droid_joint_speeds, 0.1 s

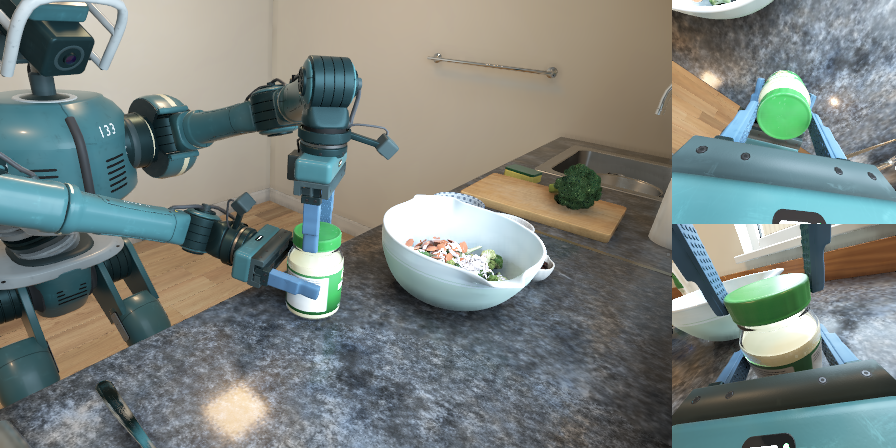R joints 103 1 -115 90 10 -59 -68, 593 137 58, 91 39 -15, 39 -92 1, 83. L joints 109 13 -88 46 99 -108 -118, 584 134 128, 0 0 -100, 46 -89 0, 70. Torso joints 277. Camera 964 -315 410, -56 72 -41, 77 64 8

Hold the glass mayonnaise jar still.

[0.00, 0.00, 0.00, 0.01, 0.00, 0.00, 0.00, 0.33, -0.02, 0.05, 0.06, 0.12, -0.07, 0.03, -0.56, 0.46, 0.000]
